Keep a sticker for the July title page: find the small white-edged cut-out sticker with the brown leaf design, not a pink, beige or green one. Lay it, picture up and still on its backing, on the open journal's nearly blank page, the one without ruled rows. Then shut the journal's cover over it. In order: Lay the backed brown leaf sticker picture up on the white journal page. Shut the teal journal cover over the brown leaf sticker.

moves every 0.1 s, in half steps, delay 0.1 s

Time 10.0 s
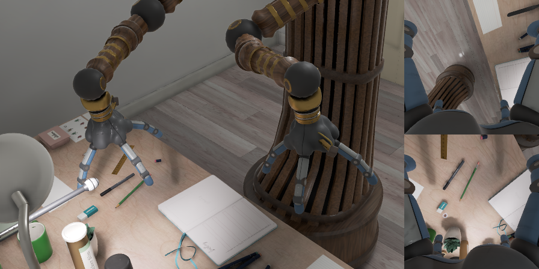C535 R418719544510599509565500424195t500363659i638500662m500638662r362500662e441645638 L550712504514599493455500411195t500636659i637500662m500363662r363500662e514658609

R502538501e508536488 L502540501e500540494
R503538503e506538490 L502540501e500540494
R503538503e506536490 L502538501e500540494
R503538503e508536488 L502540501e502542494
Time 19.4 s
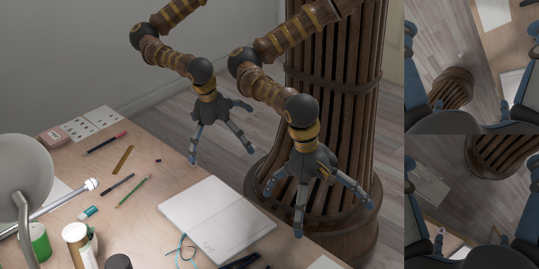C535 R490741604517597515565500424195t500363659i638500662m500638662r363500662e426678683 L550731504514599493455500411195t500636659i637500662m500363662r363500662e513678608

hold
hold
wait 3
R501498498
hold
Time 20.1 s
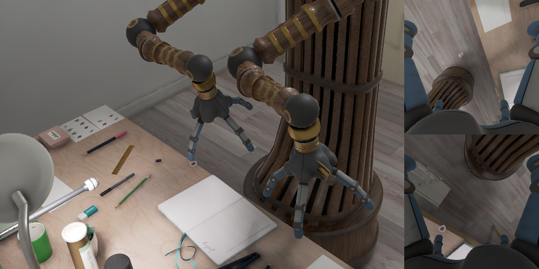C535 R490740604517597515565500424195t500363659i638500662m500638662r362500662e426677682 L550731504514599493455500411195t500636659i637500662m500363662r363500662e514678608

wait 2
R502500501
hold
Re503496500 L503500500e503496497
R503500500 Le504492498
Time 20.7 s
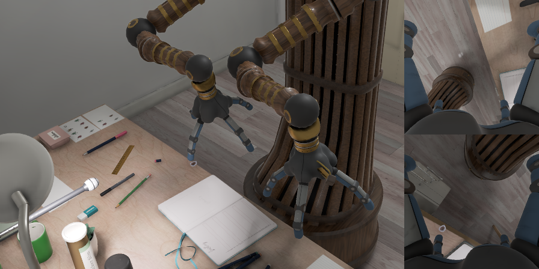C535 R490740603517597515565500424195t500363659i638500662m500638662r362500662e426677682 L550731504514599493455500411195t500636659i637500662m500363662r363500662e514678608

Re504490501 L502502501e504490498
Re504488501 L502502501e506490500
Re506486502 Le506488500
Re506484502 Le508484499
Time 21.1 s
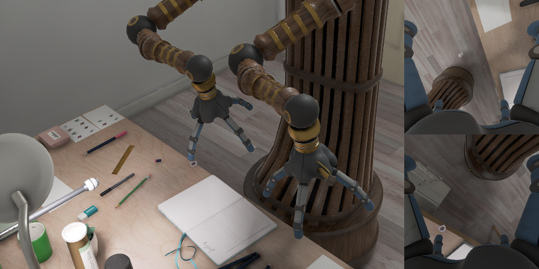C535 R490740603517597515565500424195t500363659i638500662m500638662r362500662e427674683 L550731504514599493455500411195t500636659i637500662m500363662r363500662e515675609

Re506482502 Le508482499
Re507478504 Le508480499
R500500500e507478504 Le510480501
Re509476502 Le510478501
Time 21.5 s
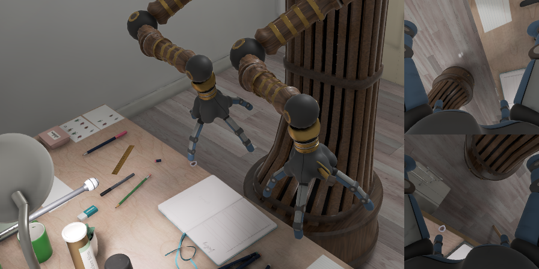C535 R490740603517597515565500424195t500363659i638500662m500638662r362500662e428669684 L550731504514599493455500411195t500636659i637500662m500363662r363500662e516671610

Re509476502 Le510476501
Re509476502 Le510476501
Re509476502 Le511478499
Re509476502 Le511476499
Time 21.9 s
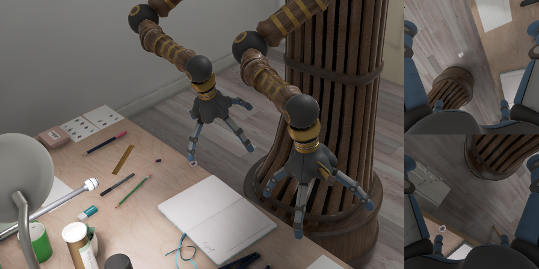C535 R490740603518597515565500424195t500363659i638500662m500638662r362500662e430664685 L550731504514599493455500411195t500636659i637500662m500363662r363500662e519666611

Re510476501 Le511474499
Re510474501 Le511474499
Re510474501 Le511474499
Re510474501 Le511474496
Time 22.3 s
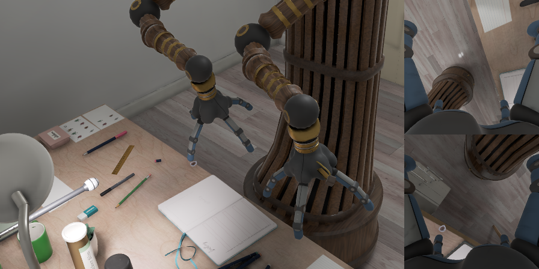C535 R490740603517597515565500424195t500363659i638500662m500638662r362500662e432658685 L550731504514599493455500411195t500636659i637500662m500363662r363500662e521660611

Re511474499 Le511474496
Re511474499 Le511474496
Re510472498 Le511474496
Re510472498 Le511474496
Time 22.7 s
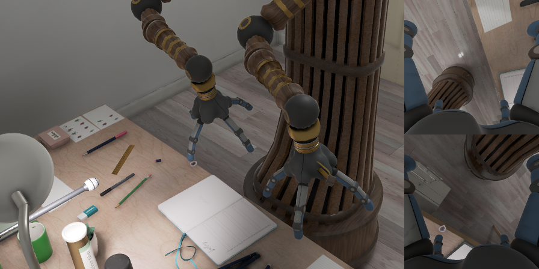C535 R490740603518597515565500424195t500363659i638500662m500638662r362500662e434652685 L550731504514599493455500411195t500636659i637500662m500363662r363500662e523654612

Re510476498 L502498501e510474495
Re510480498 Le508480494
R502496501e507484498 Le508484494
Re506486500 Le507488495
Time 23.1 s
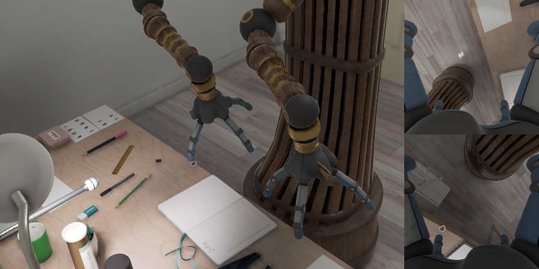C535 R490740603517597515565500424195t500363659i638500662m500638662r362500662e436647685 L550731504514599493455500411195t500636659i637500662m500363662r363500662e525649611

hold
Re503492497 L502496501e502492494
Le502492494
hold
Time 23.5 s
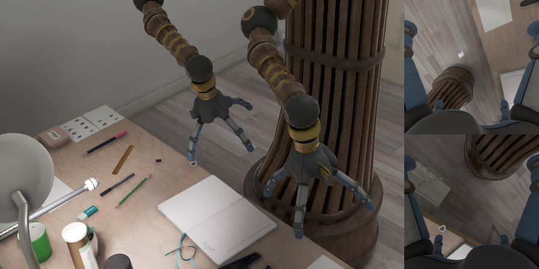C535 R490740603517597515565500424195t500363659i638500662m500638662r362500662e437645685 L550731504514599493455500411195t500636659i637500662m500363662r363500662e526647612

hold
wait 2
Rt500501501m500499501r499500500
Rt500507506i503500499m500493505r497500499
Rt500516513i502500500m500483511r495500498
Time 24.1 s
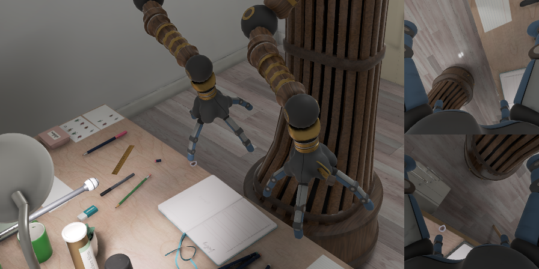C535 R490740603517597515565500424195t500364660i638500662m500637662r361500661e437645685 L550731504514599493455500411195t500636659i637500662m500363662r363500662e526648612

Rt500523516i503500499m500476514r499500500
Rt500520513i501500500m500479512r496500497
Ri503500499r497500498
Rt500505503i503500498r497500498
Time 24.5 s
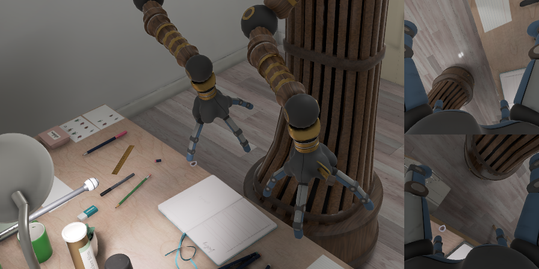C535 R490740603517597515565500424195t500388677i642500660m500614677r357500659e437645685 L550731504514599493455500411195t500636659i637500662m500363662r363500662e526648612

Rt500501501i503500497r499500499
Ri502500498
R500498500499498502500t500505500m500494500
R500498497499492504500t500510500m500489500
